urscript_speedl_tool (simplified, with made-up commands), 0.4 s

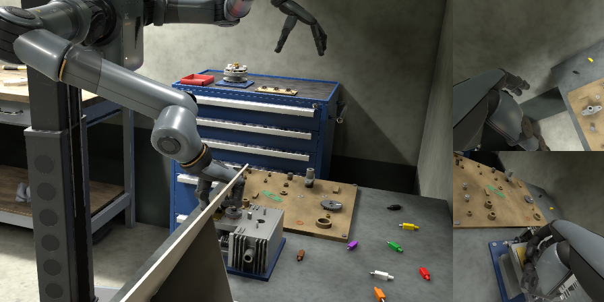R 8 447 932, 3 100 5, 91 -4 42, 1, tips 16 34 107, 25 58 109, 6 44 72, -13 40 63. L 211 159 1390, 0 100 0, -100 0 9, 96, tips 17 13 122, 29 -106 123, 6 -107 125, -18 -107 121. Base. Camera 522, 1 32 95, 100 -4 0

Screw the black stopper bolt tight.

right: speedl(in_tool([0.002, 0.003, -0.001, 0.04, 0.06, -1.44]), a=5)
right: rq_move(248)
right: set_thumb([0.002, 0.000, 0.000])
right: set_index([0.000, -0.001, 0.000])
right: set_middle([0.000, 0.000, 0.006])
right: set_ring([0.000, 0.000, 0.007])
left: speedl(in_tool([0.000, 0.000, 0.000, 0.00, 0.00, 0.00]), a=5)
left: rq_move(0)
left: set_thumb([0.000, 0.000, 0.000])
left: set_index([0.000, 0.000, 0.000])
left: set_middle([0.000, 0.000, 0.000])
left: set_ring([0.000, 0.000, 0.000])
set_base([0.000, 0.000, 0.000])
